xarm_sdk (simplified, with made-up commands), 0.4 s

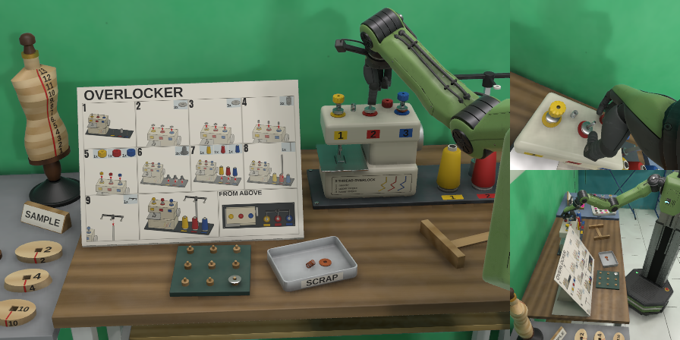R 596 -539 231, 0 0 -100, 43 -90 0, 22, tips 16 21 107, 17 73 108, 7 43 74, -10 40 66. Base. Camera -72 757 856, 54 -69 -48, -80 -60 -3
arm.set_servo_cartesian([596.1, -539.2, 231.0, 179.9, 0.1, 25.2])
arm.set_gripper_position(194)
arm.move_thumb(16.3, 20.9, 106.8)
arm.move_index(16.9, 72.5, 108.0)
arm.move_middle(6.6, 43.2, 73.8)
arm.move_ring(-9.9, 40.2, 66.0)
base.move(0.0, 0.0, 0.0)

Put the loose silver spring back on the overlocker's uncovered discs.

arm.set_servo_cartesian([596.1, -539.6, 234.3, 180.0, 0.2, 25.1])
arm.set_gripper_position(229)
arm.move_thumb(17.3, 17.0, 113.8)
arm.move_index(14.9, 79.5, 117.0)
arm.move_middle(6.6, 43.8, 73.2)
arm.move_ring(-9.9, 40.3, 65.2)
